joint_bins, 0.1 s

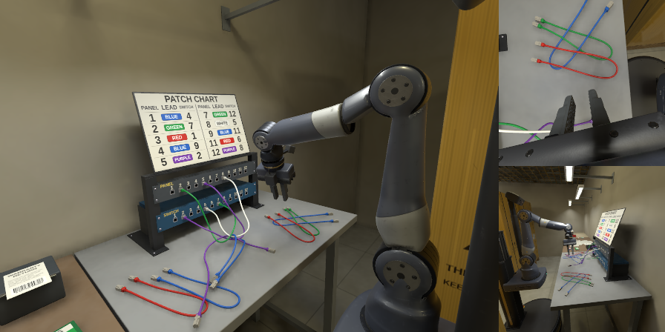R joints -3 12 91 -22 76 87, 439 -60 1012, 6 -36 -93, -98 -19 1, 24. Torso joints 404. Base. Camera -25 585 1298, 66 -71 -22, -74 -68 -3

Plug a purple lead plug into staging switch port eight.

125 133 123 129 138 153 55 128 128 128 128
